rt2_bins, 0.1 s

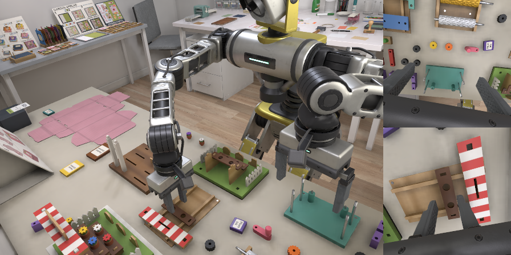R 520 69 52, -1 0 -100, 99 12 -1, 35. L 380 344 197, 0 0 -100, 0 -100 0, 110. Base. Camera 770 544 617, -48 -69 -54, -77 63 -12

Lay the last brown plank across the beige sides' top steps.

0 128 128 127 128 128 128 174 128 128 128 128 128 128 0 128 128 128
